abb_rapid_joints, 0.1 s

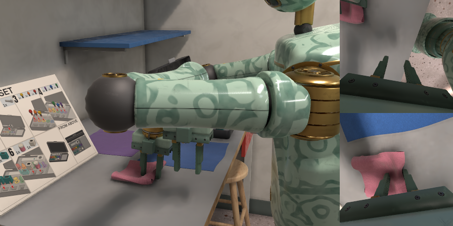R joints 90 20 -91 99 -141 103 -43, 497 -46 14, 9 0 -100, -100 0 -9, 35. L joints 106 27 -94 131 123 -105 47, 354 73 102, 1 1 -100, -100 0 -1, 42. Torso joints 221. Base. Camera 135 863 469, 30 -91 -27, -95 -31 -1
T_ROB_R: MoveAbsJ [89.9,20.3,-91.1,98.8,-140.6,103.2,-42.6], vmax, fine, tool0;
T_ROB_R: g_MoveTo 34.7;
T_ROB_L: MoveAbsJ [105.9,27.1,-94.0,131.0,122.5,-104.9,46.8], vmax, fine, tool0;
T_ROB_L: g_MoveTo 41.7;
Set_torso [221.1];
Set_base [0.0,0.0,0.0];

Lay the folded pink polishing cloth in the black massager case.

T_ROB_R: MoveAbsJ [90.0,20.0,-91.6,98.2,-141.4,102.7,-42.5], vmax, fine, tool0;
T_ROB_R: g_MoveTo 28.6;
T_ROB_L: MoveAbsJ [105.8,27.1,-94.0,130.9,122.6,-104.9,46.6], vmax, fine, tool0;
Set_base [0.1,0.1,0.0];
